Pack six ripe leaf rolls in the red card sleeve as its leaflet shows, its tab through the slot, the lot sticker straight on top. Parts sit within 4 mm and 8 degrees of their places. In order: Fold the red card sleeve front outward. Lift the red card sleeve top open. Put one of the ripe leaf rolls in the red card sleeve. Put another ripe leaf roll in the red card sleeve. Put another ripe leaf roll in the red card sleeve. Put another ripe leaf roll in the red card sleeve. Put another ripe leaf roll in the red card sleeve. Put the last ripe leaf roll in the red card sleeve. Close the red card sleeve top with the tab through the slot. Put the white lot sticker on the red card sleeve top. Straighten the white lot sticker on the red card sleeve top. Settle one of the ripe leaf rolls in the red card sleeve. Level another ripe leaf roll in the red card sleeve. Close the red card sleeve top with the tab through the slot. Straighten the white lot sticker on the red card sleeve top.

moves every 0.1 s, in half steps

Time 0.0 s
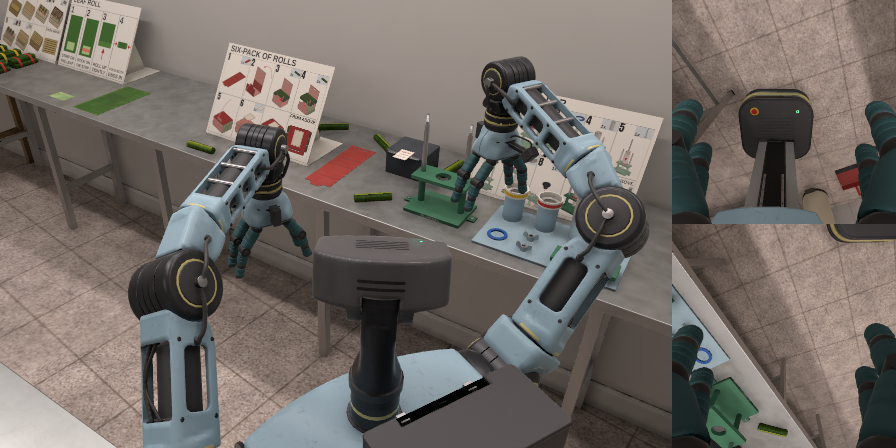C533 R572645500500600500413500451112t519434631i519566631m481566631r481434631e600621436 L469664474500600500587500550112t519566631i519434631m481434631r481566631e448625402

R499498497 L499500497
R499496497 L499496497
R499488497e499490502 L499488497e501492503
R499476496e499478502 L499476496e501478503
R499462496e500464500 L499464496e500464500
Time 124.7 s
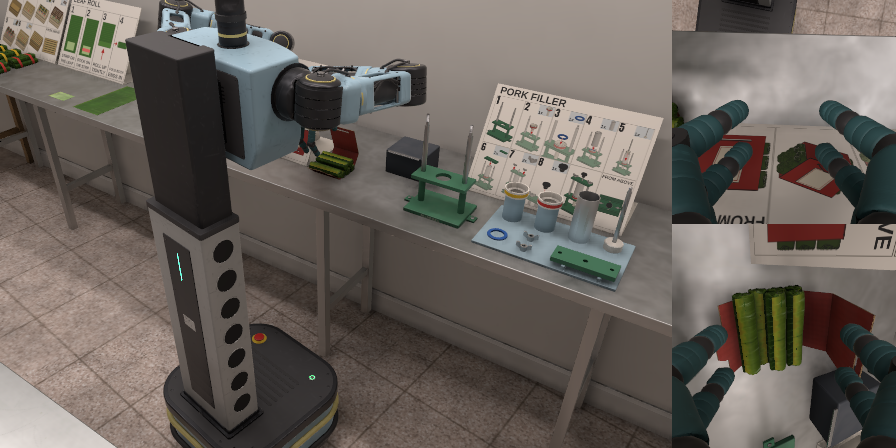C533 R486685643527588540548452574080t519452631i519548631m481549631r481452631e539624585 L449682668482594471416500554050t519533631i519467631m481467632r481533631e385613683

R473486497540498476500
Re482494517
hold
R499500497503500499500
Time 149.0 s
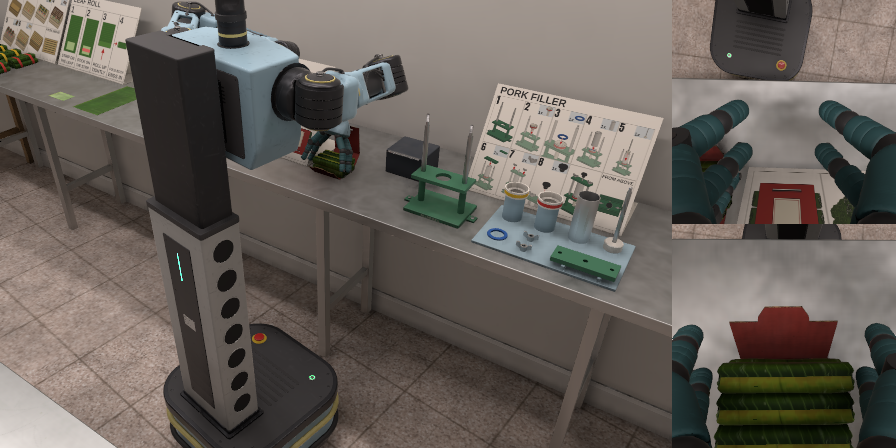C533 R491703640475589461416500554112t519434631i519566631m481566631r481434631e527624595 L454682644483595473416500554049t519533631i519467631m481467631r481533631e393616685

R501470496
R498448493503500497500t500506500i500494500m500494500r500506500e515462494
R488446479522500486500t500512500i500488500m500488500r500512500e537430479 Le501500503
R476468460541500472500t500511500i500489500m500488500r500512500e545412467
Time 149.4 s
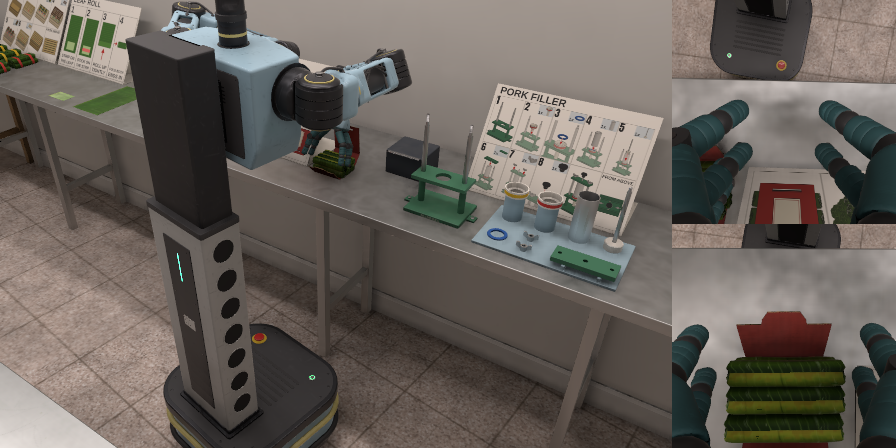C533 R491697640477590464416500554103t519441632i519560632m481561631r481439631e530619593 L454682644483595473416500554049t519533631i519467631m481467631r481533631e393616685

R465494442557500462500t500511500i500489500m500489500r500511500e537400464
R459512433565500459500t500511500i500489500m500489500r500511500 L507496498
R456522430567500459500t500511500i500489500m500488500r500511500 L544486507
R456526430563498462500t500510500i500490500m500489500r500511500 L588476515497502501500
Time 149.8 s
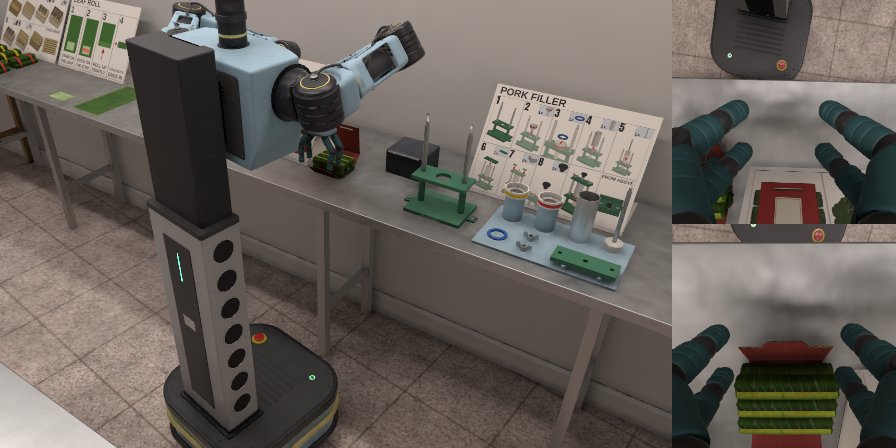C533 R486698632500600497416502555076t519455632i519547632m481547631r481453631e533602589 L455681644483595473416500554049t519533631i519467631m481467631r481533631e394616685

R467520447546498476500t500511500i500490500m500489500r500511500 L624468521495502503500
Rt500509500i500489500m500490500r500511500 L640466522494500504500
Rt500504500i500496500m500495500r500505500 L646464524495500503500
R500500494t500502500i500496500m500496500r500505500 L645466526495500503500e634490473
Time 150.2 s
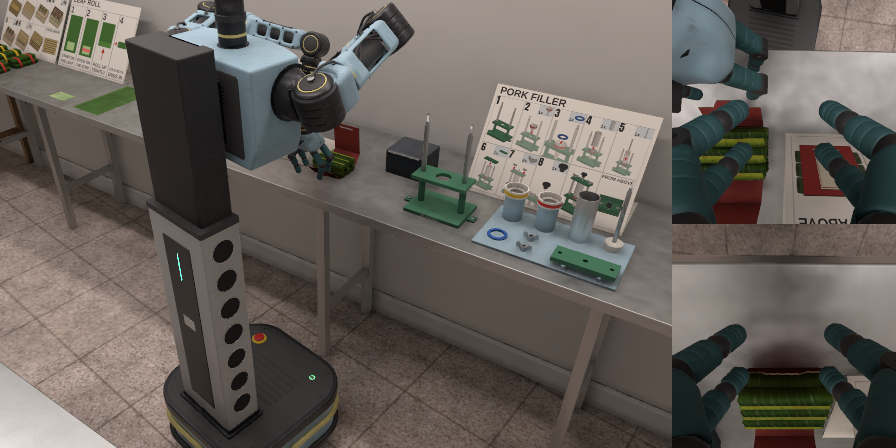C533 R482701626511598517416500554054t519466632i519536632m481536631r481464631e527596591 L476676648480593471416500555049t519533631i519467631m481467631r481533631e414615685

R499500496t500503499i500496499m500496499r500504499 L643468532495500503500
Rt500508498i500489498m500489498r500511498 L636476540495500503500
Rt500500499i500498500m500499500r500501500 L619496561
Rt500498500 L592518578496500501500
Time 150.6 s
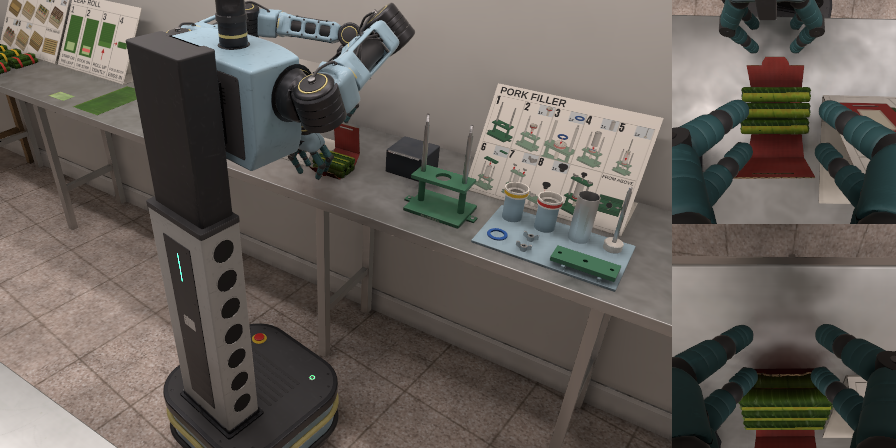C533 R482701626511598517416500554043t519471630i519530631m481529630r481471630e527596591 L498672655478592467417499555049t519533631i519467631m481467631r481533631e435615679

L556524565
Ri500502500
hold
Rr500499500
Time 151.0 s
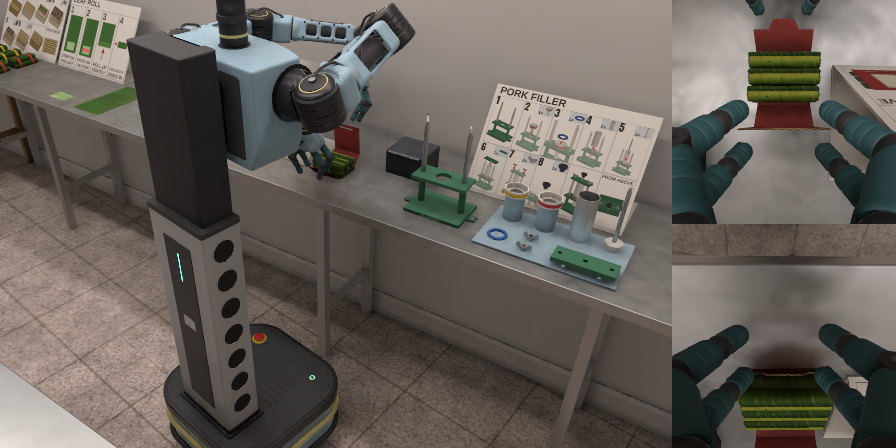C533 R482701626511598517416500554049t519467631i519533631m481533631r481468631e527596591 L506675663477591465417500555049t519533631i519467631m481467631r481533631e442618674

L500500500
L500500500
hold
hold
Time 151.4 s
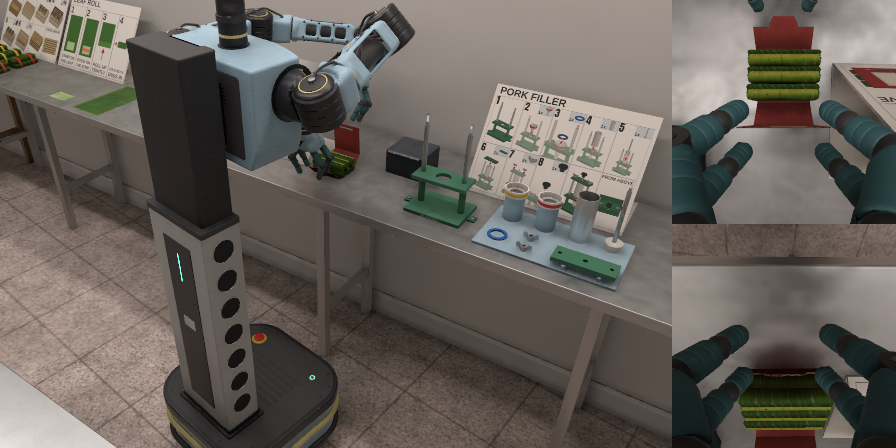C533 R482701626511598517416500554049t519467631i519533631m481533631r481467631e527596591 L506675663478591466416500555049t519533631i519467631m481467631r481533631e442618674

R498516499 L498516499502498501500
R498532499 L498534499e510514495
R500546500 L500550500e509520492
R502548501501500498500 L500554500500498500500e509522492
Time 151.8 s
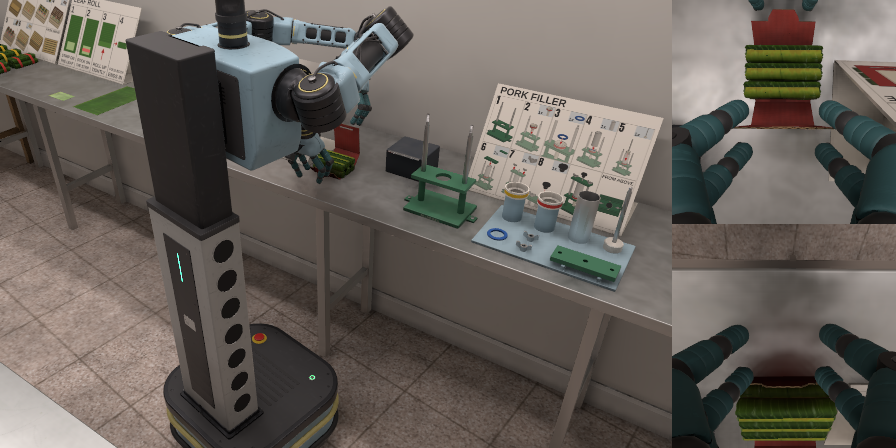C533 R482705626511598517416500554049t519467631i519533631m481533631r481467631e526598593 L506680664478591466416499554049t519533631i519467631m481467631r481533631e442619674

R506534506506500494500 L501540498
R510516514514500490500e497522508 L499520497
R513500519527500484500e501520504 L494506492
R513492519535500478500e493520508 L489502484
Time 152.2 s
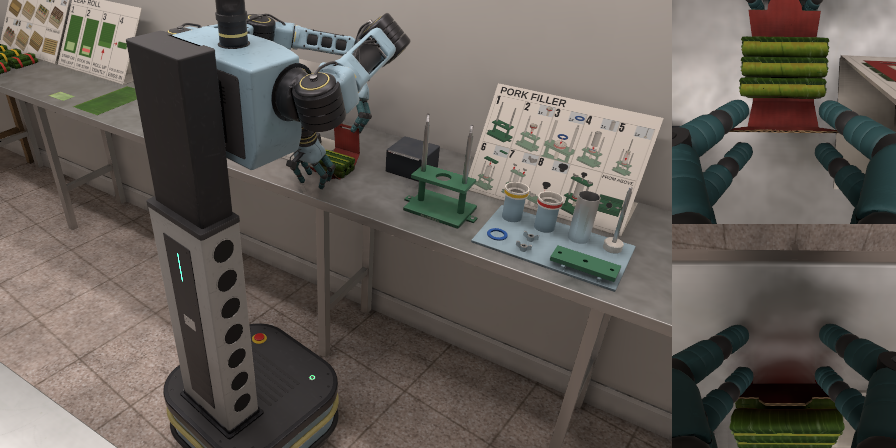C533 R484709628515596523416501554049t519467631i519533631m481533631r481467631e525602595 L506685663478591466416500554049t519533631i519467631m481467631r481533631e443621674

R513488519540500476500e495524509 L483500475
R509484518537500477500e497530508 L479498468
R508484515532500481500e501530504 L475496462
R508486515524500485500e504526501 L476498460
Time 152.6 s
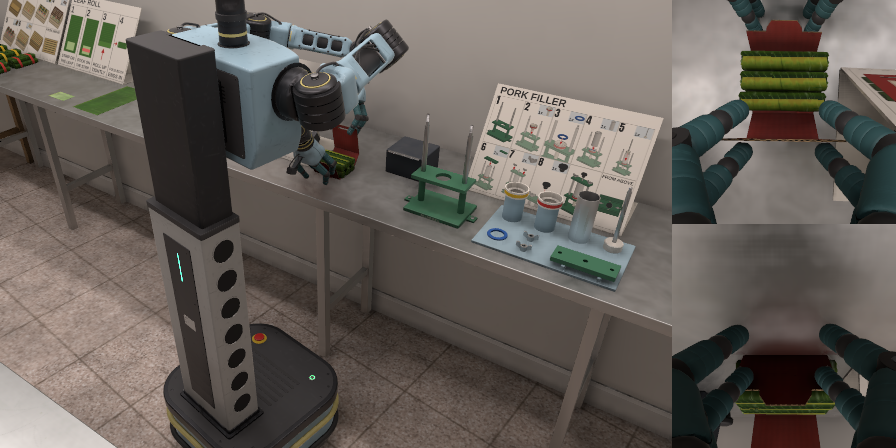C533 R486707632527587541416500554049t519467631i519533631m481533631r481467631e525606596 L503685659478592466416500554049t519533631i519467631m481467631r481533631e440621676

R510490514516500491500e510520497 L481498468
R510492514e513518494 L486500478
R508496509e513512494 L484504473
L475512462
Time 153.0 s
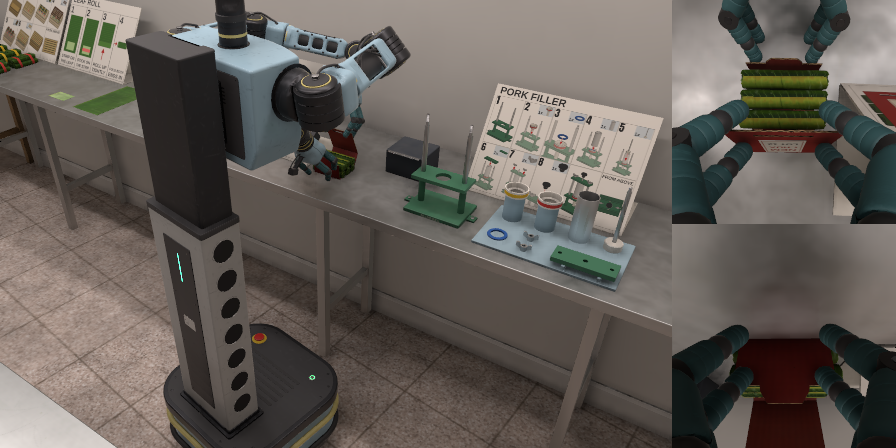C533 R487705634531583547416500554049t519467631i519533631m481533631r481467631e526609595 L500685655478592466416500554049t519533631i519467631m481467631r481533631e437621677

L468520451
L467526449
L470530452
L474530458
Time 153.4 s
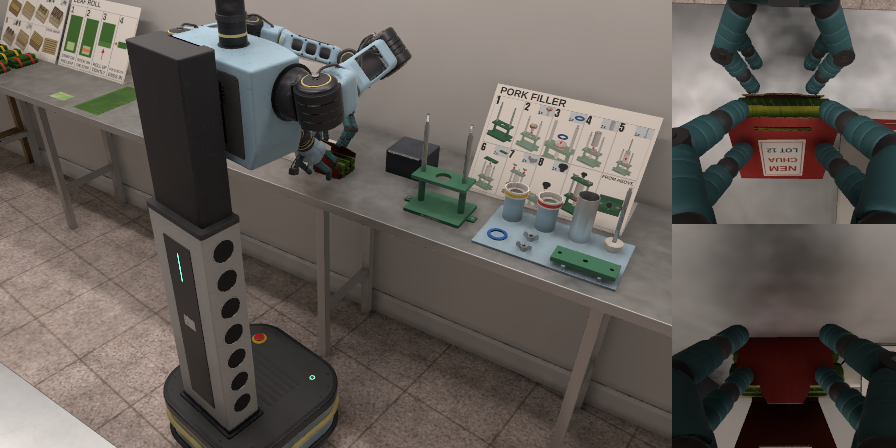C533 R488705635531583547416500554049t519467631i519533631m481533631r481467631e527610595 L495689647478592466416500554049t519533631i519467631m481467631r481533631e434622679

L479528468
L485524476
L491516484
hold
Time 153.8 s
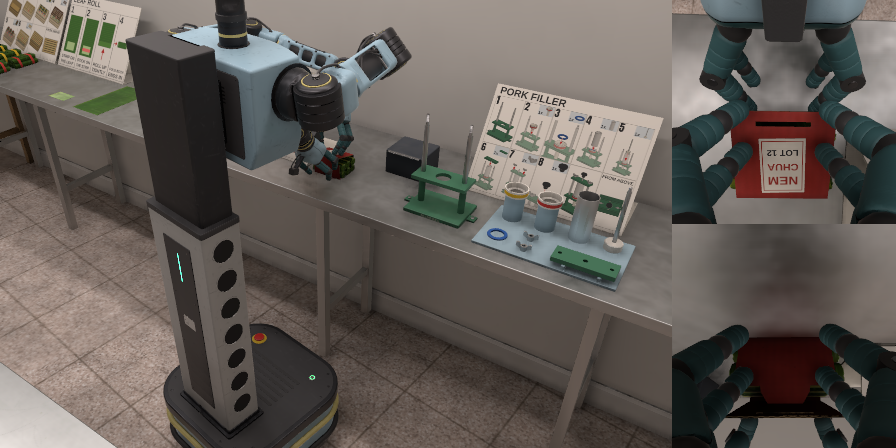C533 R488705635531583547416500554049t519467631i519533631m481533631r481467631e527610595 L492693643478592466416500554049t519533631i519467631m481467631r481533631e432624679

hold
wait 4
L501500498
hold
hold
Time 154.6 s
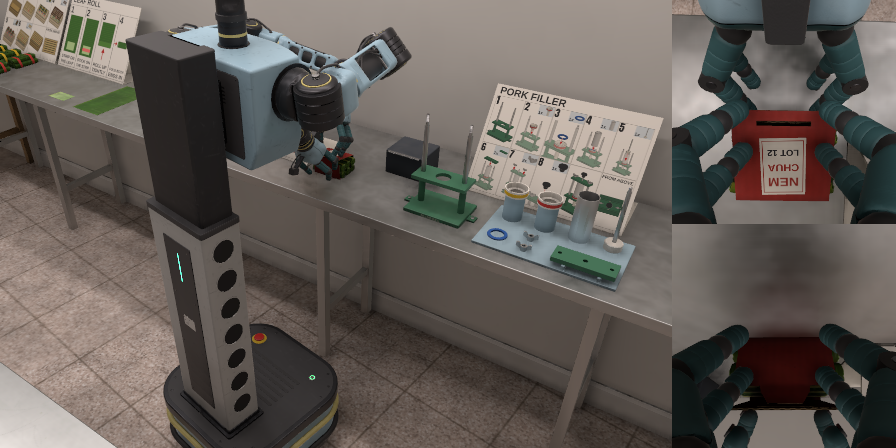C533 R488705635531583547416500554049t519467631i519533631m481533631r481467631e527610595 L492694643478591466416500554049t519533631i519467631m481467631r481533631e433625679

hold
L501500498
R500500500 L499502497
R500504500 L499508497
R500510500 L499512497e505500497
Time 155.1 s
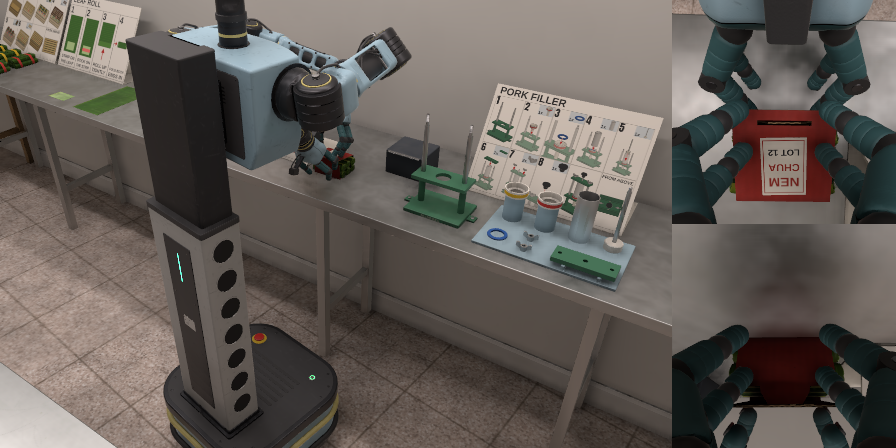C533 R488705635531583547416500554049t519467631i519533631m481533631r481467631e527610595 L493694642478591466416500554049t519533631i519467631m481467631r481533631e433625679

R499510497 L499510497
hold
hold
hold
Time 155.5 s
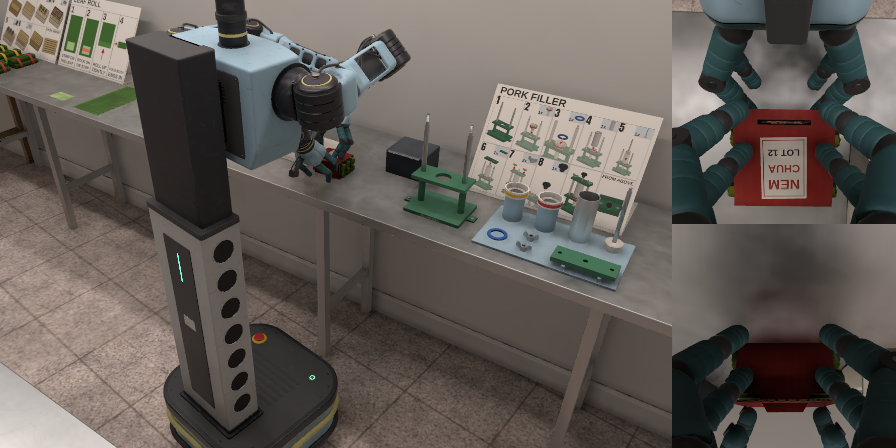C533 R488707635531583547416500554049t519467631i519533631m481533631r481467631e526611595 L492695642478591466416500554049t519533631i519467631m481467631r481533631e433625679

hold
hold
R500498500
hold
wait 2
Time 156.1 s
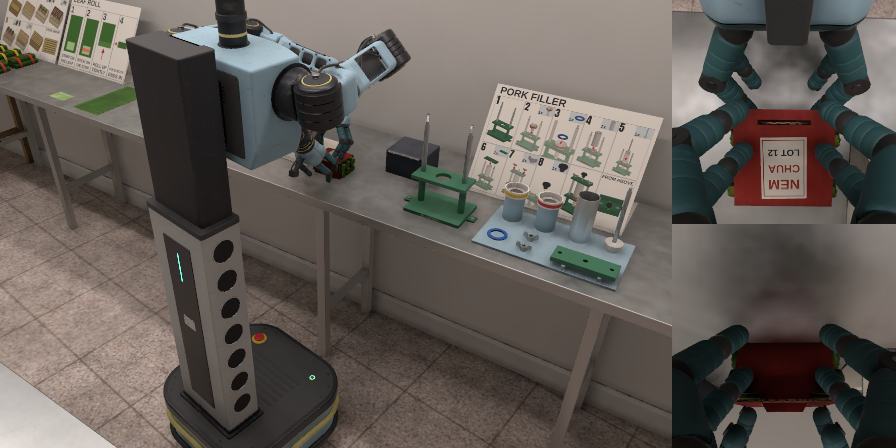C533 R488707635531583547416500554049t519467631i519533631m481533631r481467631e526611595 L493695642478591466416500554049t519533631i519467631m481467631r481533631e433625679

R499504502 L501506498
R501506503 L502510501
R501506503 L503512503m500499500
Rm500501500 L503510505
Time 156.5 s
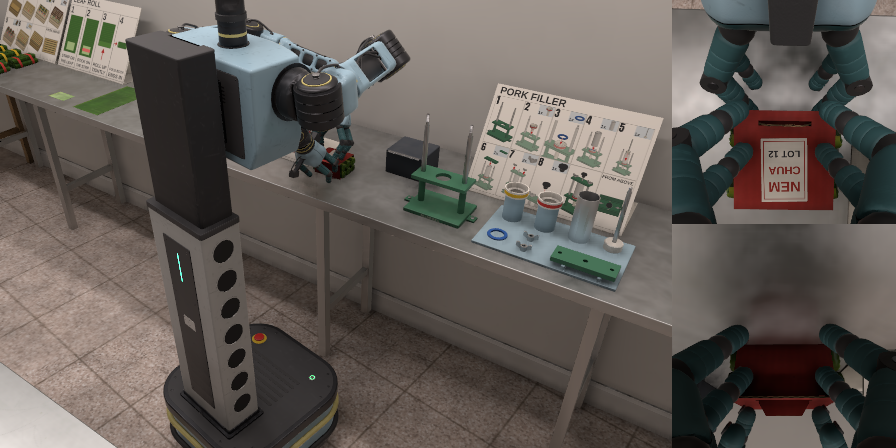C533 R488708635531583547416500554049t519467631i519533631m481533631r481467631e526611596 L493696643478591466416500554049t519533631i519467631m481467631r481533631e433625679

R502500501
R501500498 L501506503
R496502492
R491504484
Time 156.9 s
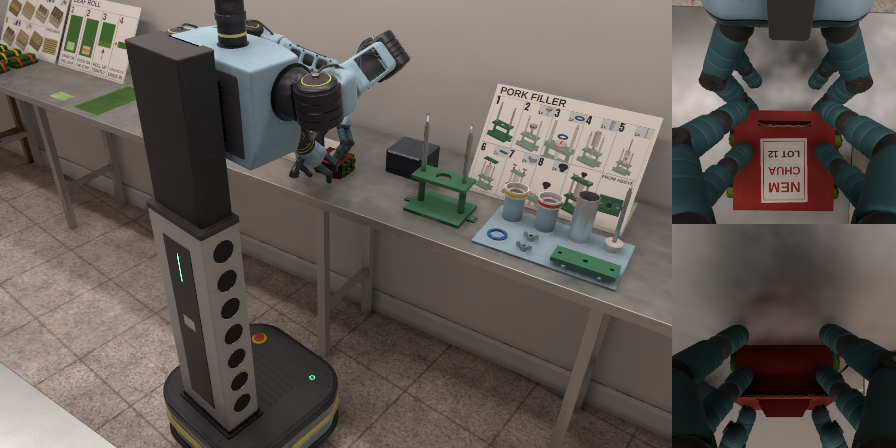C533 R488708635531583547416500554049t519467631i519533631m481533631r481467631e526612596 L493697643478592466416500554049t519533631i519467631m481467631r481533631e434625678

R484504473m500499500
R478502465
R482500473
hold
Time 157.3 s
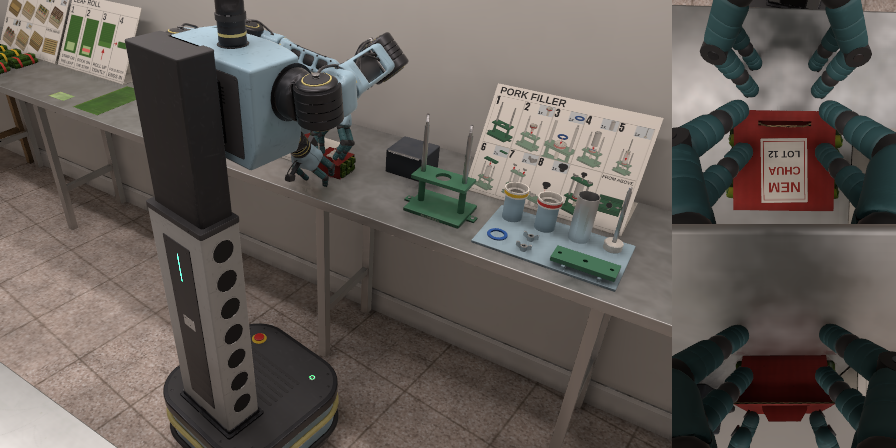C533 R485708631531583547416500554049t519467631i519533631m481533631r481467631e525613596 L493697643478592466416500554049t519533631i519467631m481467631r481533631e434625678

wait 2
Lm500499501
hold
R495488490 L500502500
R486466474 L500496500m500498501
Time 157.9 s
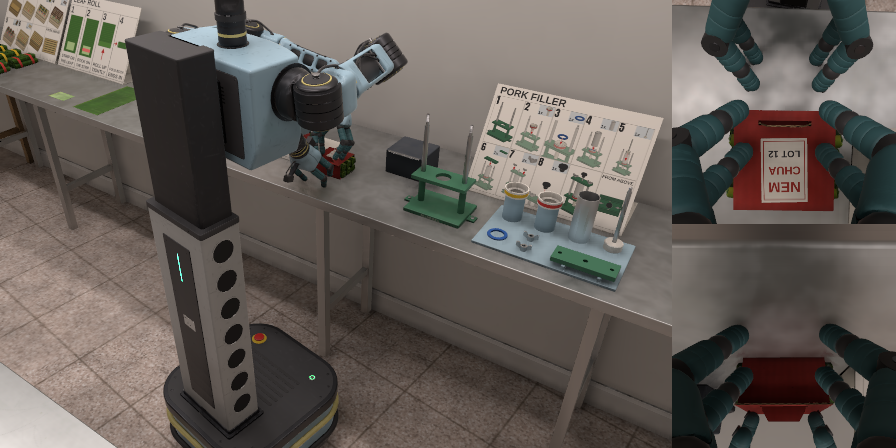C533 R484708630531583547416500554049t519467631i519533631m481533631r481467631e525613596 L493697643478592466416500554049t519533631i519467631m481467631r481533631e434625678

R481456468 L500492500t500488500i500512500m500511500r500488500
R486466474 Lm500512500
Lt500487500i500512500m500513500r500488500
R496494494 Lt500494500i500506500m500506500r500495500
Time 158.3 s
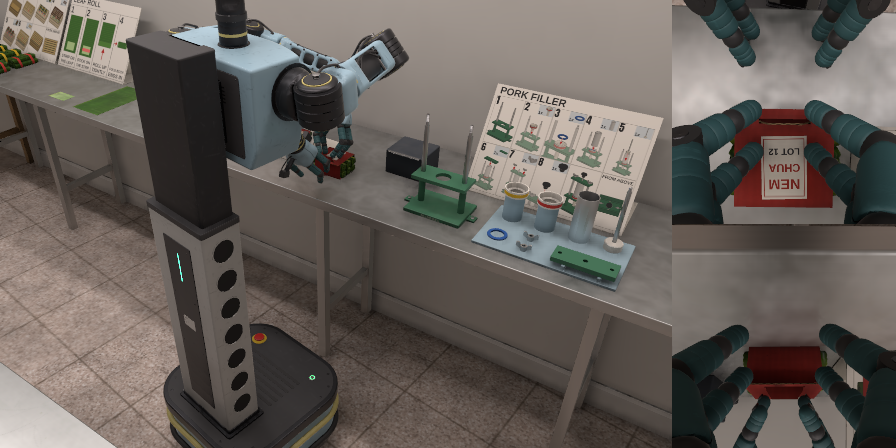C533 R482702626530583547416500554049t519467631i519533631m481533631r481467631e525610596 L493696644478591466416500554027t519521631i519478631m481477631r481523631e433625679

Lt500495500i500505500m500506500r500495500
Lt500497499i500504499m500504499r500497499
Lt500491497i500513496m500513496r500487496
Lt500497499i500504499m500505499r500496499
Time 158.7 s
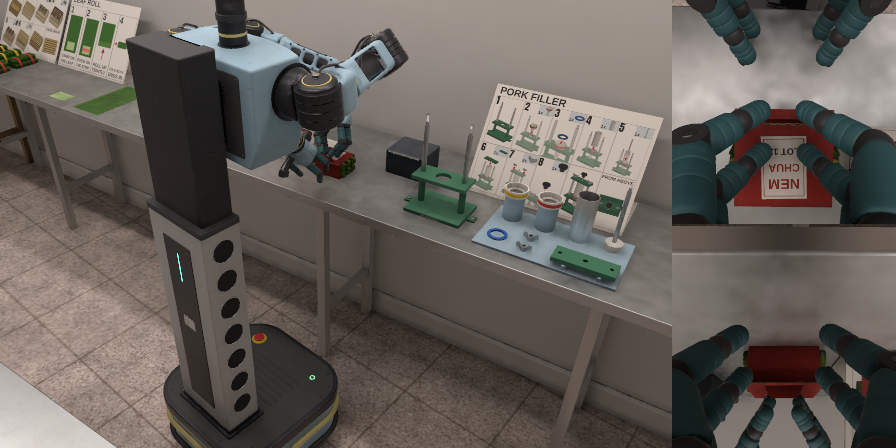C533 R482702626531583547416500554049t519467631i519533631m481533631r481467631e525610596 L493696644478591466416500554013t519514630i519485630m481485630r481516630e433625679

Lt500494498i500509497m500510497r500491497
Lt500504502i500496502m500496502r500503502
Lr500504502
hold
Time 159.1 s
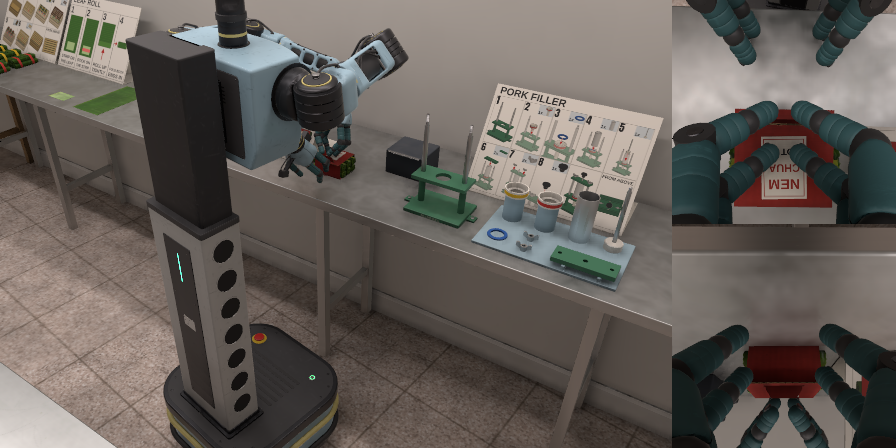C533 R482702626531583547416500554049t519467631i519533631m481533631r481467631e525610596 L493696644478591466416500554011t519514631i519487630m481487630r481513630e434625679

Lt500502500
hold
Lm500499500
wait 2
R524496491497478501500t500488501i500512500m500512500r500488500
